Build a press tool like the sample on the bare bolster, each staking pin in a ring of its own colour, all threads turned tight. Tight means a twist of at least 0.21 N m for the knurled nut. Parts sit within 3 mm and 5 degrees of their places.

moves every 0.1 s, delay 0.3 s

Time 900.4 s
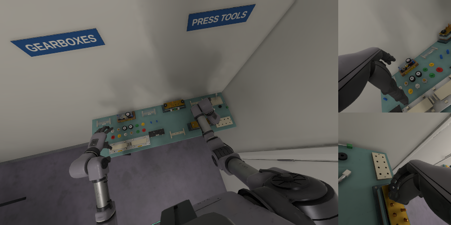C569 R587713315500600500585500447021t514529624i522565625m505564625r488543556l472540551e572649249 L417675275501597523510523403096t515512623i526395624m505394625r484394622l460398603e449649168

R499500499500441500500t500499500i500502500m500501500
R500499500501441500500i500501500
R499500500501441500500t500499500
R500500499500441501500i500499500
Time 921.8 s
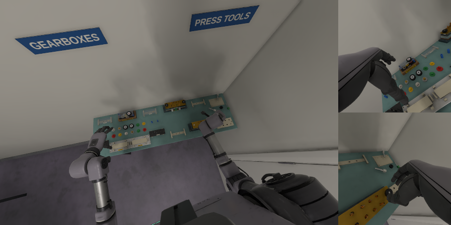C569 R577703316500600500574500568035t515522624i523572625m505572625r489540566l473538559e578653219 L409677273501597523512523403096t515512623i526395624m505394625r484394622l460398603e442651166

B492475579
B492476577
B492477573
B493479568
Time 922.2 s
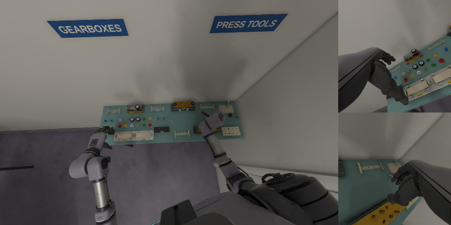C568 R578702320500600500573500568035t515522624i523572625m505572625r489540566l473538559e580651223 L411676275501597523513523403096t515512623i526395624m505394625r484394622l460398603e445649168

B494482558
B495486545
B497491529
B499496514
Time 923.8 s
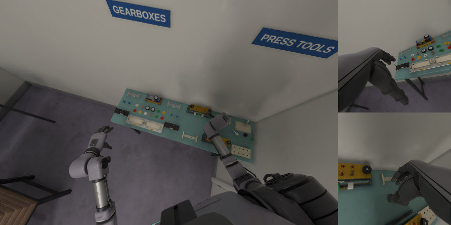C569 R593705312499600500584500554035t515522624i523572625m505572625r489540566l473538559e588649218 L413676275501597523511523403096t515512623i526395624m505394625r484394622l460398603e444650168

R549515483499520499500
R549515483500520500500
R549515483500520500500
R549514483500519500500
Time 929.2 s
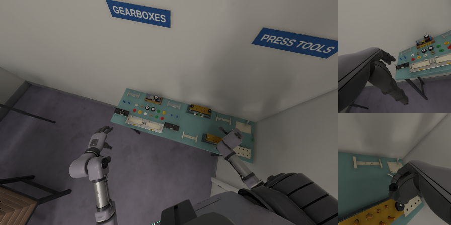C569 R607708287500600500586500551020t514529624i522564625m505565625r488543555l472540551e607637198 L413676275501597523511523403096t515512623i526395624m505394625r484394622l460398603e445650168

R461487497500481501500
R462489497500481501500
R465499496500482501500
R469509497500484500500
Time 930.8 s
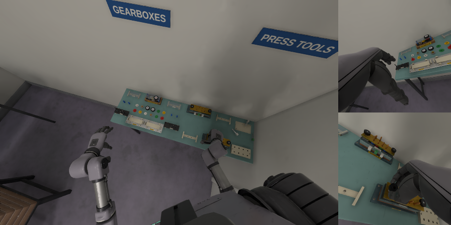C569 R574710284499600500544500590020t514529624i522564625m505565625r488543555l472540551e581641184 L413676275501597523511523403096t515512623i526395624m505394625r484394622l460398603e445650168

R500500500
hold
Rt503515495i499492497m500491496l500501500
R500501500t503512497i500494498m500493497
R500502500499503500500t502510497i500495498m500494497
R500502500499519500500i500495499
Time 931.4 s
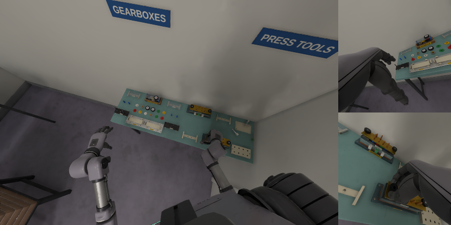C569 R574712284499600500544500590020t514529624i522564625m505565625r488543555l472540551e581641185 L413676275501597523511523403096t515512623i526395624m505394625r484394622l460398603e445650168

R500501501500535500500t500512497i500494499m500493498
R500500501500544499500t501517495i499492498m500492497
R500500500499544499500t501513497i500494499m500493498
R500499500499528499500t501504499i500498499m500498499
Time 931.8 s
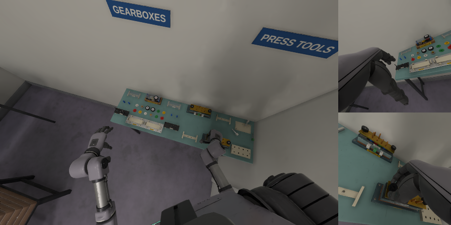C569 R574712284499600500553501585021t516529624i522564625m505564624r488543555l472541551e578642186 L413676275501597523511523403096t515512623i526395624m505394625r484394622l460398603e445650168

R500498500500508500500t501500500i500501500m500501500
R500498499500478500500t501499500i500501500
R500499499500455500500t501499500i500501500m500500499
R501500498500443500500t500499500i500501500m500501500
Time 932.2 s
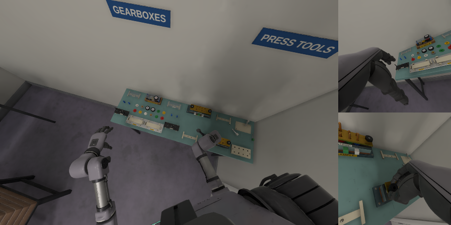C568 R574711286500600500589500545021t514529624i522564625m505565625r488543555l472541551e567645196 L412674277501597523510523403096t515512623i526395624m505394625r484394622l460398603e444648170

R501499499500440500500t500498500i500502500m500502500
R500499500501439501500m500502500
R500499500501440501500m500501500
R501499499501441501500t500499500i500501500r500498504l500498503
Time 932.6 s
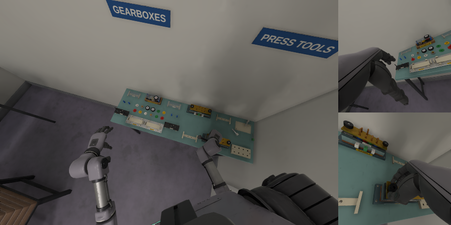C569 R574712284500600499558501582025t515527624i522567625m505567625r488543555l472541551e576643187 L413676275501597523511523403096t515512623i526395624m505394625r484394622l460398603e444650168

R501499500501442501500t500499500i500501500m500501500r500499505l501497505
R501499500500444501500i500501500r500499506l501498506
R500499500500443501500i500501500r500499506l500499505
R501499500500443501500r500499505
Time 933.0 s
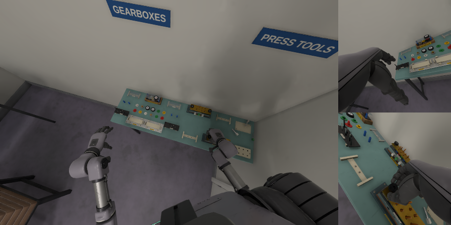C569 R575712284500600499477501597028t515525624i522568625m505568625r488542556l472540551e601635188 L413676275501597523511523403096t515512623i526395624m505394625r484394622l460398603e444650168

R500499501500441501500l500500502
R501498501499439501500
R500498501499439501500r500500501
R500498501499440501500
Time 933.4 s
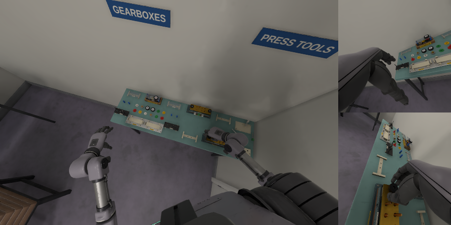C569 R575712283501600500415501553030t515525624i522569625m505569625r489540564l473538558e623627205 L413676275501597523511523403096t515512623i526395624m505394625r484394622l460398603e444650168

R499499501499441501500i500499500
R500500501499440501500t500504500i500495500m500496500
R500500501499441500500
R499499501499459500500t500504500m500496500
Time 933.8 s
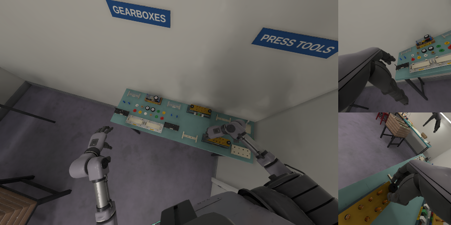C569 R575712283501600501404501473030t515525624i522569625m505569625r489540566l473538559e622631223 L413676275501597523511523403096t515512623i526395624m505394625r484394622l460398603e445650168

R499499501499483499500m500499499
R501500500499515499500t500511497i500495498m500497498r500500497l500500498
R501500499499540499500t501516495i499492497m500495497
R501500499499555500500t501513496i500494498m500496499r500500497l500500497
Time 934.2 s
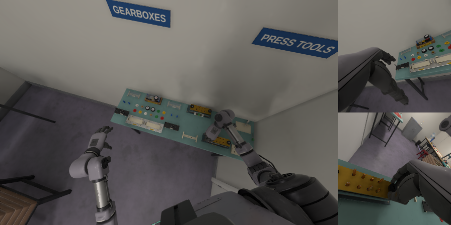C569 R575712284499600501448500414024t515527624i522566626m505566625r489540566l473538559e603644232 L413676275501597523511523403096t515512623i526395624m505394625r484394622l460398603e445650168

R500499499500560501500t502513496i499492498m500495499r500500497
R499499499500559501500t503515496i499491498m500494499l500500498
R499499499500559500500t503516495m500493497r500500497l500500498
R499500499501560500500t504517495i499489497m500491497r500501497l500500498
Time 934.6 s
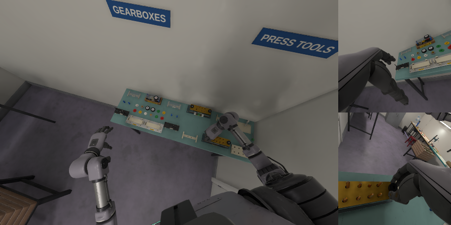C569 R575712284500600500417500444021t514530624i522565625m505565624r489540563l473538557e614637228 L413676275501597523511523403096t515512623i526395624m505394625r484394622l460398603e444650168

R499500499501559500500l500501498
R499499499501559501500m500493498r500501497l500501498
R499500500501558500500
R498500500501558500500t502515495i499491497m500494498r500501498l500501498
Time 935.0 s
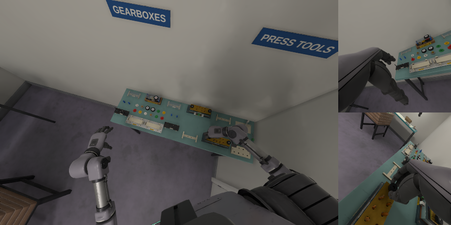C569 R575712284501600499403501523020t515530624i522565625m505564624r488541559l473538554e626626215 L413676275501597523511523403096t515512623i526395624m505394625r484394622l460398603e444650168

R498500500501557499500t502514496r500501499
R498500500501559499500i499492498m500495498l500501499
R499499500500559499500t502514496
R499499501500559499500
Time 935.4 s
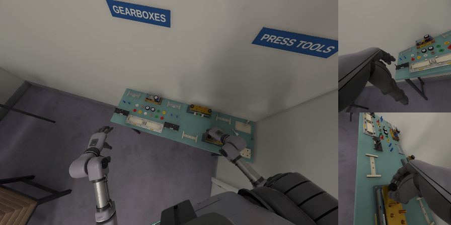C569 R575712284499600499449501586020t515530624i522565625m505564624r488542556l473539552e612631194 L413676275501597523511523403096t515512623i526395624m505394625r484394622l460398603e445650168

R499500501500559498500
R499500502500559498500t503513497
R500499502500561499500t503512497
R500499501500546499500t501506498i500497499m500498499
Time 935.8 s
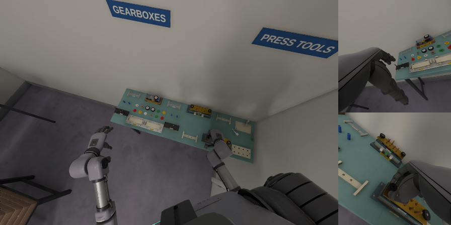C569 R575712284498600499529502596020t515530624i522565625m505565624r488543556l472540551e586639185 L413676275501597523511523403096t515512623i526395624m505394625r484394622l460398603e445650168

R500499501500523499500t500501500i500501500m500501500
R500500500500491499500t500500499
R500500500500463500500t501500500i500501500m500501500
R500500499500447500500t501500500i500501500m500501500
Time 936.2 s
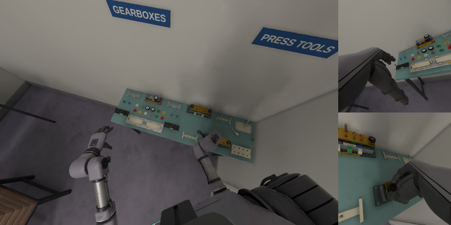C569 R574712284499600500587501549021t514529624i522565625m505565624r488543556l472540551e568646193 L413676275501597523511523403096t515512623i526395624m505394625r484394622l460398603e445650168

R500500499500441500500t500499500i500502500m500501500
R500500499500440500500t499498500i500503500m500502500
R501499499501441501500m500502500
R501499499501441501500t500499500m500501500r500499502l500499501
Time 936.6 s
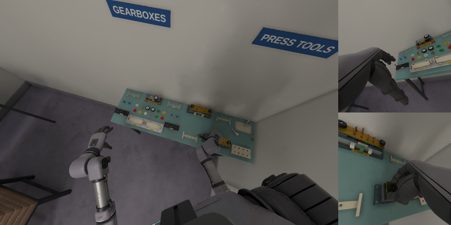C568 R574711286499600500564501577025t515527624i522566625m505567624r488543556l472540551e574642189 L413674277501597523510523403096t515512623i526395624m505394625r484394622l460398603e444648170

R502499500501443501500t500499500r500499505l500499504
R501499501501443501500t501499500r500499505l501498505
R501499500500443501500m500501501r500499506l500499505
R500499500500443501500r500499505l500499504
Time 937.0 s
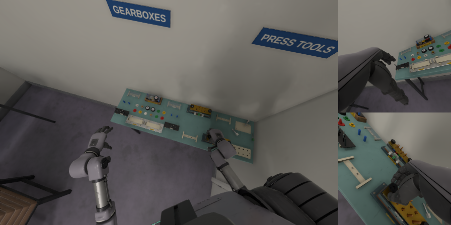C569 R575712284500600499485501599029t514525624i522569625m505569625r488542556l472539551e598636187 L413676275501597523511523403096t515512623i526395624m505394625r484394622l460398603e444650168

R500499500499442501500r500499504l500500503
R500499500499441501500
R500499501499440501500l500500501
R500499501499440501500
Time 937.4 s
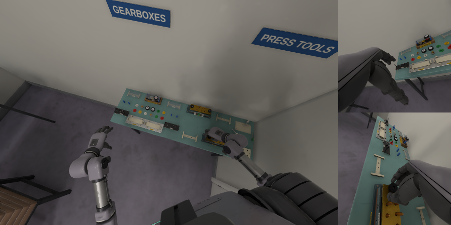C569 R575712284500600500419500559030t515525624i522569625m505570625r489541564l473538557e622627204 L413676275501597523511523403096t515512623i526395624m505394625r484394622l460398603e444650168

R500499501499440501500
R500499501499439500500t500502500i500497500m500496500
R500500500499440500500t500504500i500495500m500495500
R499499500499450500500
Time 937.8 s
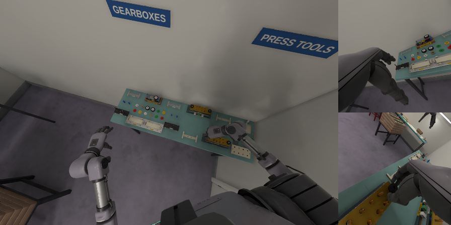C569 R575712284500600501402500481030t515525624i522569625m505570626r489540566l473538559e623630222 L413676275501597523511523403096t515512623i526395624m505394625r484394622l460398603e445650168

R500499500499473499500t500499500i500499499m500499499
R501499500499502499500t500506499i500497499m500497499r500500499l500500499
R501500500499531499500t501514496i500494498m500494497r500500497l500500497
R501500499499551499500i499493499
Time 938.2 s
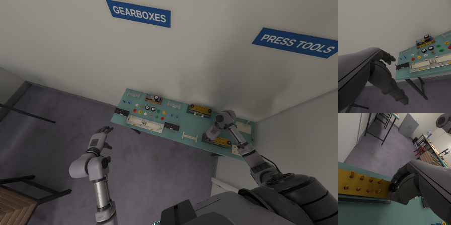C568 R575711286498600501445500417024t515527624i522566626m505565626r489540566l473537559e604642233 L412674277501597523510523403096t515512623i526395624m505394625r484394622l460398603e444648170

R500500499499559500500t502513496i499492498m500494497r500500497l500500498
R500499499500559501500t502514496i499491498m500492498r500500497l500500498
R500499499500560501500t503516495i499491497m500492497l500500498
R500500499500560501500r500500497l500500498
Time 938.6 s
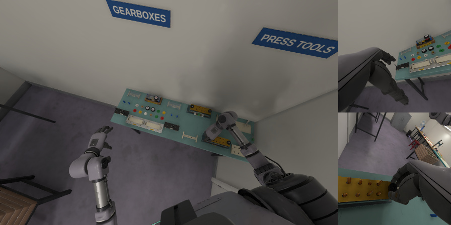C569 R575712284500600500422500437021t515529623i522565625m505564624r489540563l473538557e612639229 L413676275501597523511523403096t515512623i526395624m505394625r484394622l460398603e444650168

R499500499500560500500l500501498
R499500499501559500500r500501497l500501498
R499499499501559500500
R499499499501557500500l500501498
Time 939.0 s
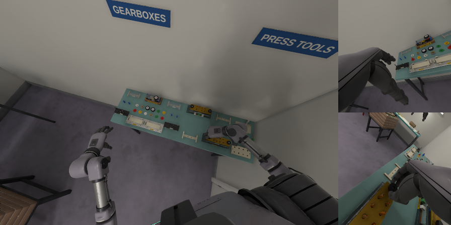C569 R575712284500600499401500515020t515530623i522565625m505564624r489540560l473538554e626627217 L413676275501597523511523403096t515512623i526395624m505394625r484394622l460398603e444650168

R499500500501557500500r500501499
R498499500501551499500
R498499500501531499500
R499499500501512499500
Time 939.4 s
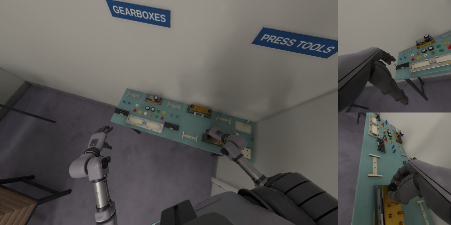C569 R575712284499600499443501582020t515529623i522565625m505564624r488541557l473539552e614630196 L413676275501597523511523403096t515512623i526395624m505394625r484394622l460398603e444650168

hold
hold
R499499501500523500500
R499500501499546500500
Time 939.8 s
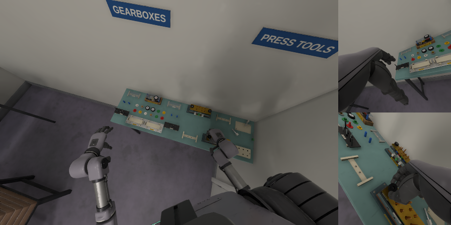C569 R575712284499600500486500599020t515529623i522565625m505564624r488542556l472539551e598635186 L413676275501597523511523403096t515512623i526395624m505394625r484394622l460398603e445650168

R498500501499559500500
R500499501500559499500
R499499501500560499500
R500499501500555499500t502512497i499493498m500495498r500501500l500501500
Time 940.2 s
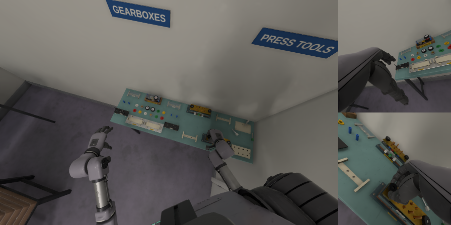C569 R574712284499600499517501599020t515529623i522565625m505564624r488542556l472539551e589638185 L413676275501597523511523403096t515512623i526395624m505394625r484394622l460398603e444650168

R500499501500535499500t501504499i500498499m500498499
R500499501499510499500t500499500i500501500m500501500r500499500l500499500
R500500500499480500500r500499500l500499500
R500500500500456500500i500501500
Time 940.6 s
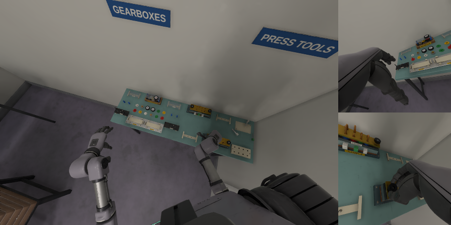C569 R575712284499600500583501555020t515529624i522565625m505564624r488542556l472539551e569646192 L413676275501597523511523403096t515512623i526395624m505394625r484394622l460398603e445650168

R500500498500443500500t500499500m500501500
R500500499500441500500t500498500i500502500m500501500
R501500500501439501500
R501500499501441501500t500499500
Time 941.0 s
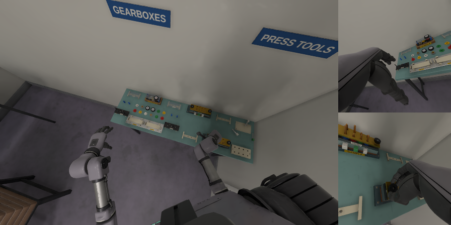C568 R574711286499600500572501569024t515527624i522566625m505566625r488542556l473539551e572643191 L412674277501597523510523403096t515512623i526395624m505394625r484394622l460398603e444648170

R501499499500442501500
R501499500500442501500m500501500r500499504l500499503
R501499500500444501500m500501500
R501500499500443501500t500499500i500501500r500499505l500499504
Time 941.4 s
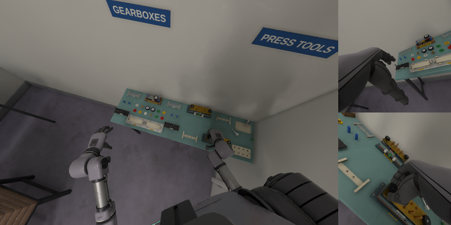C569 R574712284500600500498500600027t515526624i522568625m505567625r488542556l473539551e594637185 L413676275501597523511523403096t515512623i526395624m505394625r484394622l460398603e444650168

R501500500500442501500m500501500r500499505l500500504
R501499501499441501500l500500504
R500499501499441501500t500499501r500500503l500500503
R500499500499440501500r500500502
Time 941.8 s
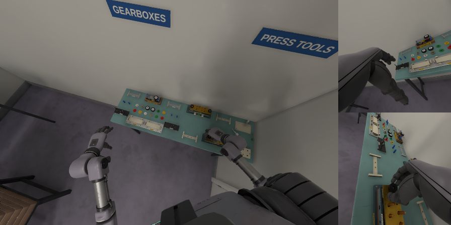C569 R575712283501600500427500568028t515526624i522568625m505568625r489541561l473538554e618629200 L413676275501597523511523403096t515512623i526395624m505394625r484394622l460398603e444650168

R500499500499440501500m500501500l500500501
R500499500499440501500t500501500m500500501r500500501
R500499501499440500500t500505500i500497501m500496501
R500499501499442500500m500495500
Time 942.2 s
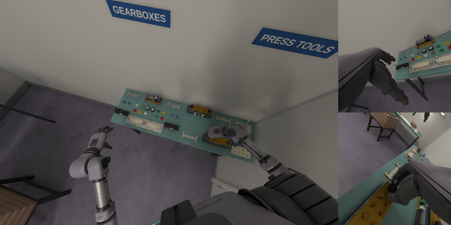C569 R575712284501600501400501493030t515524624i522569625m505569625r489540565l473538559e624629220 L413676275501597523511523403096t515512623i526395624m505394625r484394622l460398603e445650168

R500499501498459499500i500496500
R500499500498483499500t501507499i500497499m500496499r500500499
R501500499499515499500t501514496i500494498m500494498r500500497l500500498
R501500499499541499500t501515495i500494498m500494497
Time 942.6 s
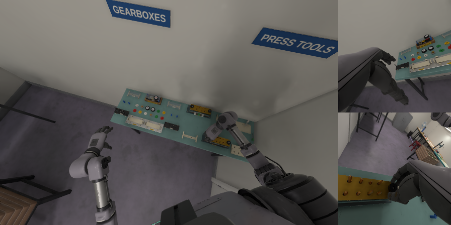C569 R575712284499600502438501422025t515527625i522567626m505566626r489540566l473538559e607642231 L413676275501597523511523403096t515512623i526395624m505394625r484394622l460398603e445650168

R501500498499555500500t501511497i500495499m500496498r500500497l500500497
R500499498499560500500t502509498i500496499r500500497
R500499498500560501500t503510497i500495499m500495498r500500497l500500498
R499500499500559501500r500500497l500500498
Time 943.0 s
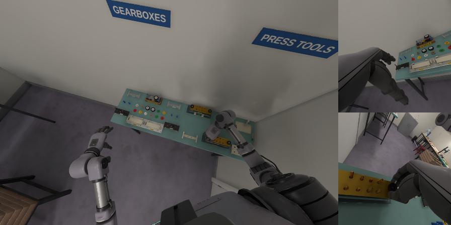C568 R575711286500600501430500428021t514530624i522566625m505564625r489540564l473538558e608639232 L413674277501597523510523403096t515512623i526395624m505394625r484394622l460398603e444648170

R499500499500559501500r500501497l500500498
R499500499500559501500r500501497l500501498
R499499499501559500500t501513496i500494498m500494498l500501498
R498499499501558500500t501514496i499493498r500501498l500501498
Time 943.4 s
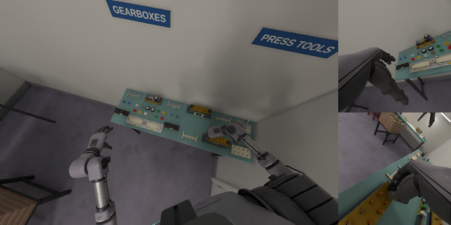C569 R575712284501600499400501503021t515530624i522566625m505565625r489540560l473538555e625628219 L413676275501597523511523403096t515512623i526395624m505394625r484394622l460398603e444650168

R498499499501556500500t502515496m500493498l500501498
R498499500501558500500r500502499
R498500501501559499500l500501499
R498500501500559499500t502514496
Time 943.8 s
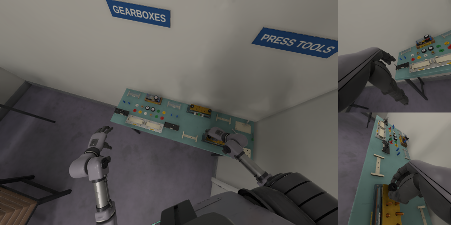C569 R575712284500600499433501574021t514530624i522566625m505564625r488541557l473539552e617629199 L413676275501597523511523403096t515512623i526395624m505394625r484394622l460398603e444650168

R498499501500559499500t502512497i500494499m500494498
R499499502500561499500t502511497i500495499m500495498
R499499502500561499500t502510497
R499499502500560499500t502508498i500496499m500497499
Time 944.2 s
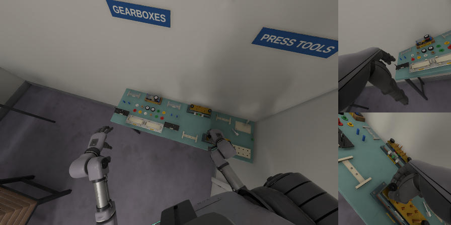C569 R575712284499600499507501600020t514530624i522566625m505564625r488543556l472540551e592638185 L413676275501597523511523403096t515512623i526395624m505394625r484394622l460398603e445650168

R499499502500545499500t501504499i500498499m500498499
R499499501500522499500t500501500i500501500m500500501
R500500501500492499500t501500500m500500499
R500500500500464500500t501500500i500501500m500500499
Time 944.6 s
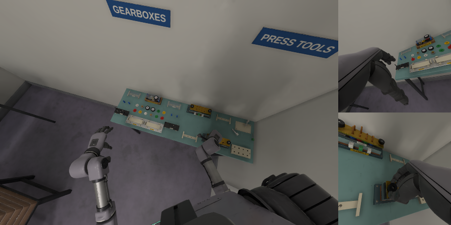C569 R575712284498600500579501561021t514529624i522566625m505564625r488543556l472540551e571645191 L413676275501597523511523403096t515512623i526395624m505394625r484394622l460398603e445650168

R500500499500447500500t501499500i500501500m500501499
R501500498500441500500i500502500m500501500
R500500499501441500500t499497499i500503500m500503500
R501499500501440501500t499497500i500502500m500502500
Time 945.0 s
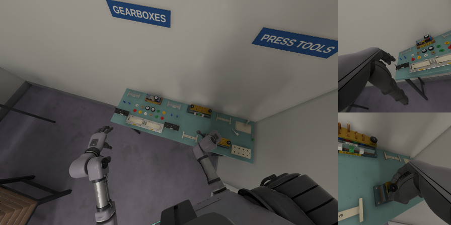C568 R574711286499600500578501563024t514528624i522567625m505567625r488543556l472540551e570644192 L412674277501597523510523403096t515512623i526395624m505394625r484394622l460398603e444648170

R501499500501441501500t500498500r500499501l500500501
R501499500500441501500r500498505l500499504
R501500500500443501500r500497506l500499504
R501500500500443501500r500498506l500499505
